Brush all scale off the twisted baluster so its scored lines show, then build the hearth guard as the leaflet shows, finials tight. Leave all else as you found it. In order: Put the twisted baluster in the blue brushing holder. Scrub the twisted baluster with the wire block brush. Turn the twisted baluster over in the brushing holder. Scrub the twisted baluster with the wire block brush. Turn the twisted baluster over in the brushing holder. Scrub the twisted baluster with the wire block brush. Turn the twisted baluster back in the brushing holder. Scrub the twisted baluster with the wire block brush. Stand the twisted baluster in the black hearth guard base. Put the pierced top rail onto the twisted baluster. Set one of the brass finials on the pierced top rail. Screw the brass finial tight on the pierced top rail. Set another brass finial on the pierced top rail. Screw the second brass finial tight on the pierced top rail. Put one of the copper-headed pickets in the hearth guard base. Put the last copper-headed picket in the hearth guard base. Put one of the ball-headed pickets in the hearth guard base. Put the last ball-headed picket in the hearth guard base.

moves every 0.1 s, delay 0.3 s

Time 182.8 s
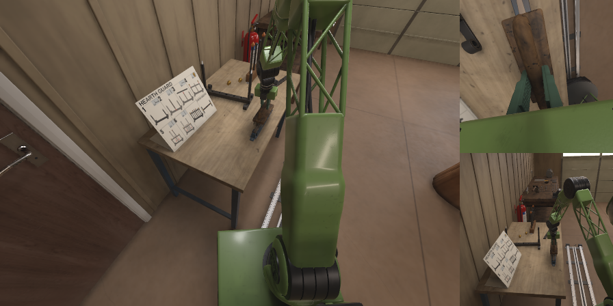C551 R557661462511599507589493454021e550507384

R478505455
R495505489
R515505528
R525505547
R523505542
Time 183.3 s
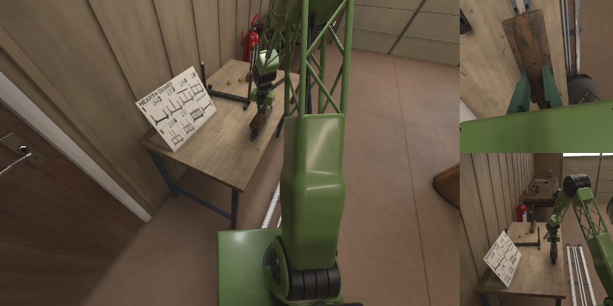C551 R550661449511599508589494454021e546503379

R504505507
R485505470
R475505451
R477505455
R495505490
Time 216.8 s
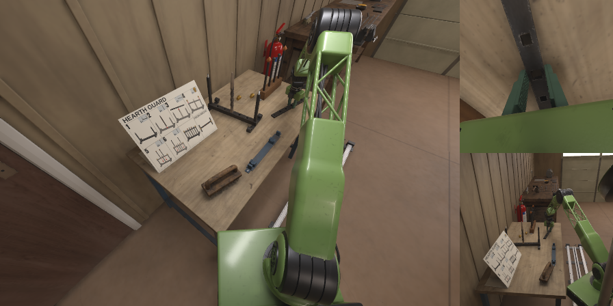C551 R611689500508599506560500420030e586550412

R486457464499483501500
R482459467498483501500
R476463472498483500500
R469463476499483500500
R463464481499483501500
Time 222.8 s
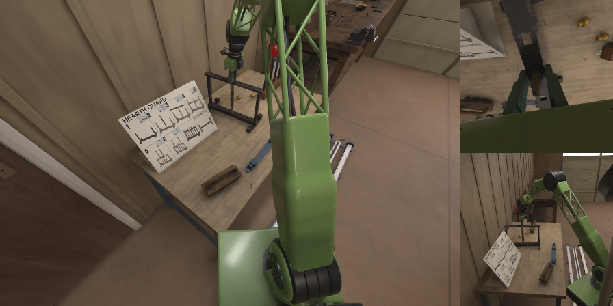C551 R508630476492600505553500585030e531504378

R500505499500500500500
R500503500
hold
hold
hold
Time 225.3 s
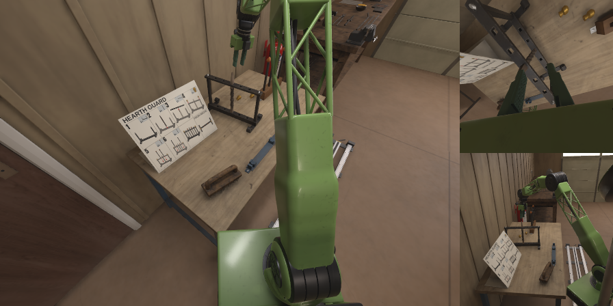C551 R517614490486599497582514555039e537507382

R509548531491525501500
R504551528491525500500
R498554526490524500500
R496556524490524499500
R497556523490524498500
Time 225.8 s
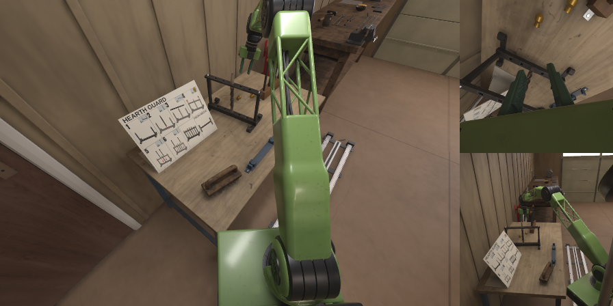C551 R526634508480597488597521511039e544535407

R497554521490522499500
R496551517491518499500
R495545511494514499500
R495526505497508499500
R499508501
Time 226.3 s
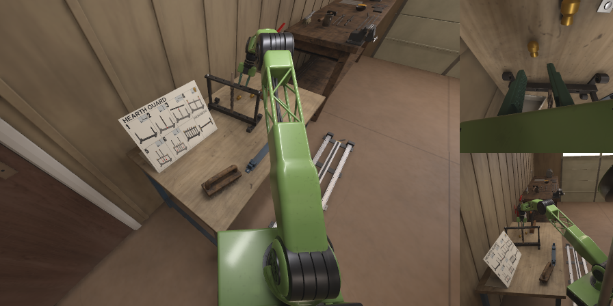C551 R525667523474594478590515460039e545569425

hold
hold
hold
hold
R497510499
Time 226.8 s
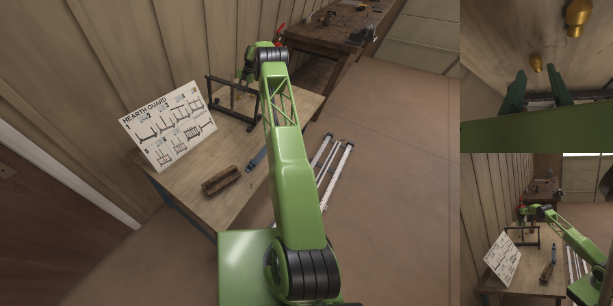C551 R523677525473593476586512450039e545582430

R495520497
R494523496
R495518496
R496511497
R498505498
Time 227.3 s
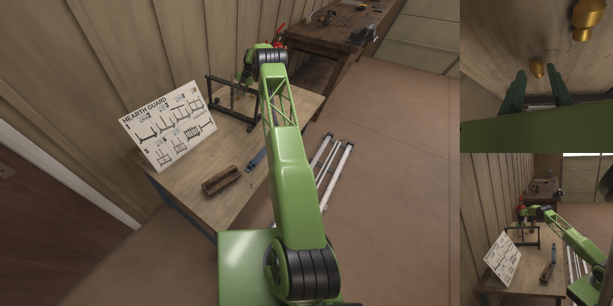C551 R522683524473593476586512450039e544583430

R500501500
hold
R500500500500500500461
hold
hold
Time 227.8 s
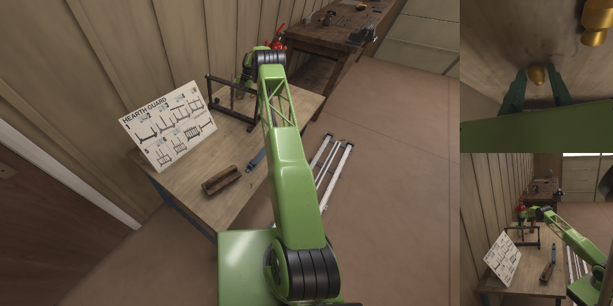C551 R521687523473593476586512450039e543585431

hold
hold
hold
hold
hold
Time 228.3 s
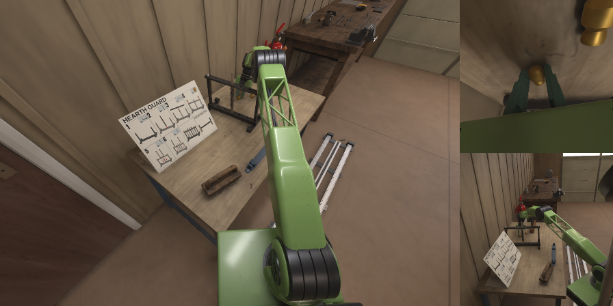C551 R521687523473593476586512450028e543585431

R497482500501494504500
R492463498502487508500
R484453492504480513500
R475455487506473517500
R471454484507471519500
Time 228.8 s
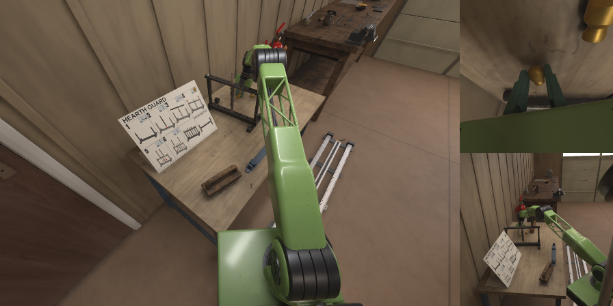C551 R520684522472593476587515454028e543583430

R471453484508472520500
R472453484509472521500
R472452484510473522500
R471453485511474522500
R472453485512475522500
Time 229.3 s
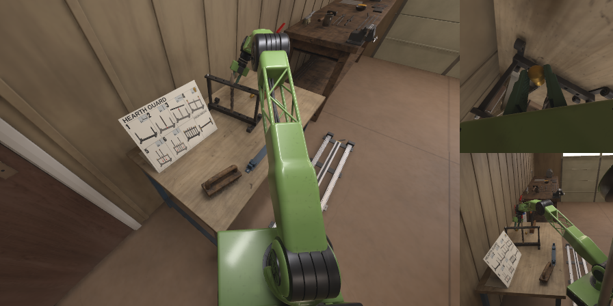C551 R507659516457585470589545501028e541569425

R472453485514476523500
R472452485515477524500
R472452485516478524500
R472452485516479524500
R472452484517480524500
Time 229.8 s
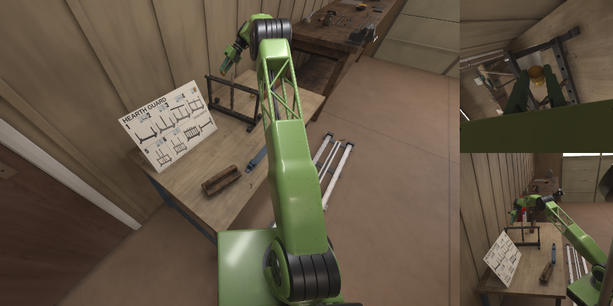C551 R490630507439570463545569556028e538557420

R473456486518481524500
R477467488519483525500
R482485490520484525500
R488509494520485525500
R493528497520487524500
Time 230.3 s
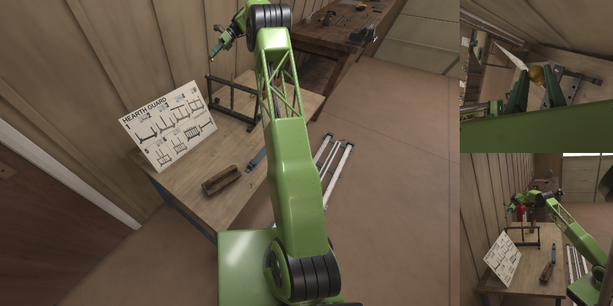C551 R475604499427553457488551585028e534547414

R497540500517490520500
R499539499513493515500
R500525500507497508500
R501509500
hold
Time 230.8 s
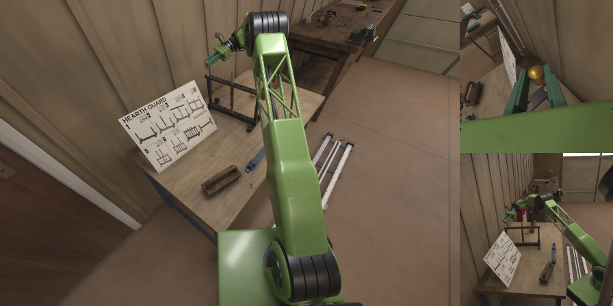C551 R470615496418536454453506588028e534552417

hold
R500500500500499500500
hold
R499501500
R499504501500501501500
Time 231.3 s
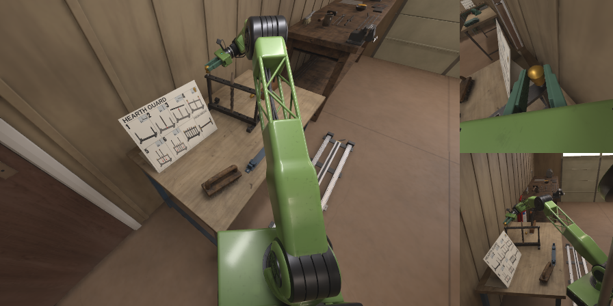C551 R470620496418534455452501588028e534555418

R500507501
R500506500500500501500
R500504500
R500504500
R500504500
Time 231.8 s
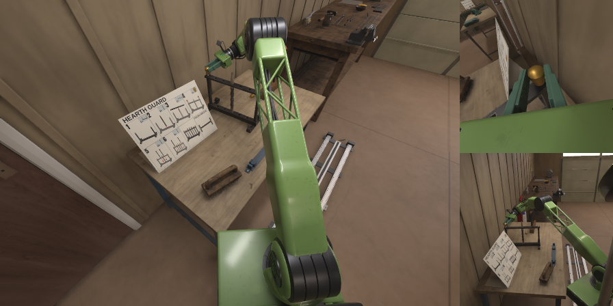C551 R470622496417533455452500588028e534557419

hold
hold
R500501500500500500516
hold
hold
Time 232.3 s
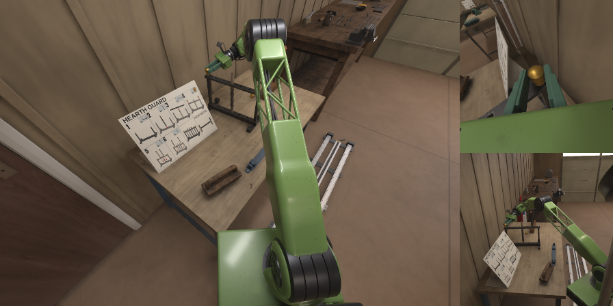C551 R470623496417533455452500588028e534558419

hold
hold
hold
R500503500508499491500
R500507500516497482500
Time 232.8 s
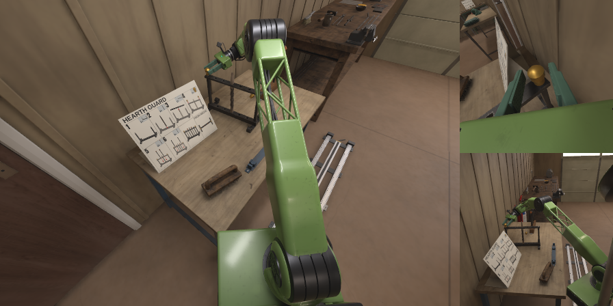C551 R470623496417533455452500588044e534558419

R499504499518496479500
R501507501518497479500
R502505501518496479500
R503503501517495478500
R503505502516495477500
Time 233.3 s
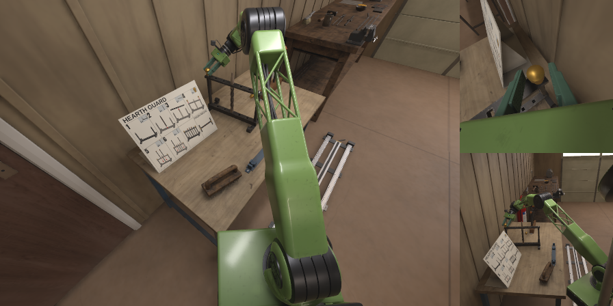C551 R470626496431561462447494585044e530549414

R503503502516495477500
R504502502516494477500
R504502502516493477500
R504501502515494476500
R504499502513494478500
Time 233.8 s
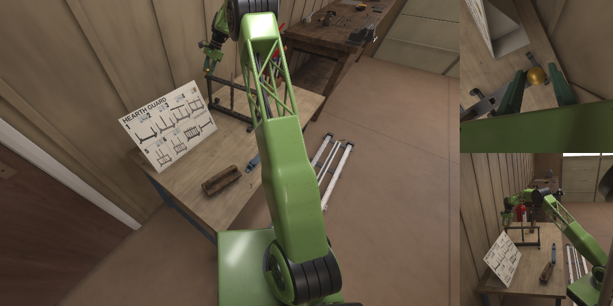C551 R471628497466592481436492577044e520535404

R502499501508496486500
hold
hold
hold
hold
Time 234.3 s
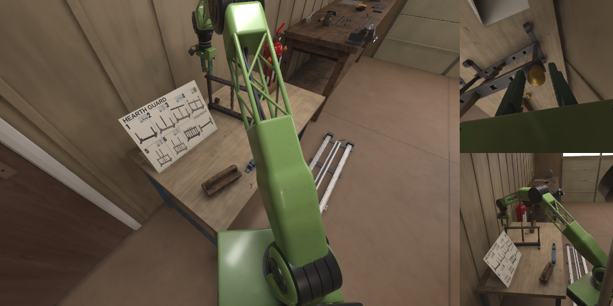C551 R473628498500600500428500569044e508528395

hold
R500501500
hold
R500501500
hold
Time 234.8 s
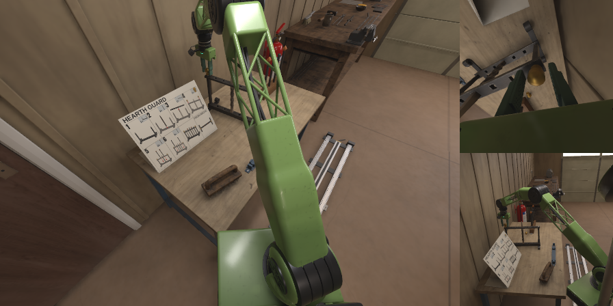C551 R473628498500600500428500569044e508528395

hold
R501500500
R501500500500500500460
R501500500500500500460
R500500500500500500460
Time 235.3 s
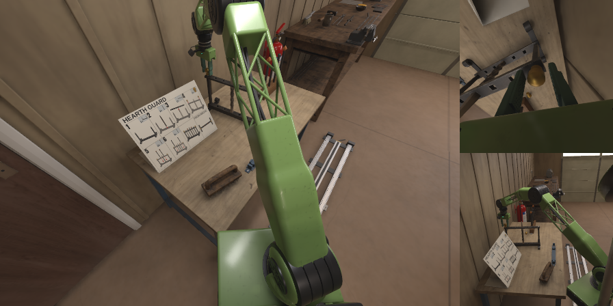C551 R473629498500600500428500569044e508528395

R500500500500500500469
hold
hold
R500500499500503500500
R500500499500517500500
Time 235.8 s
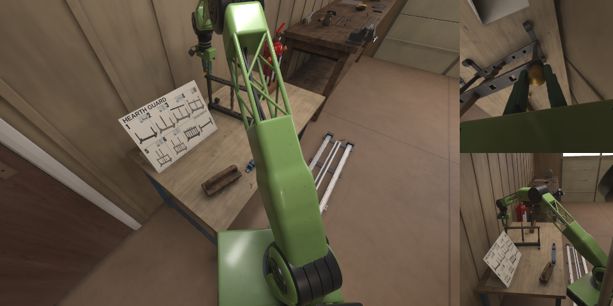C551 R473629498500600500428500569028e508528395

R500500499500532500500
R500500500500539500500
R500500500500541500500
R500500499500541500500
R500500499500540500500
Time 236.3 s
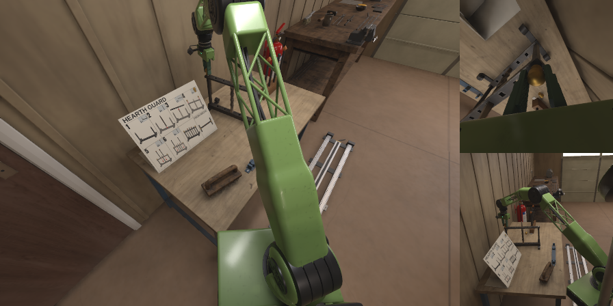C551 R473629498500600500448500585028e508528395

R500500499500540500500
R500500499500540500500
R500500499500540500500
R500500499500540500500
R500500499500539500500
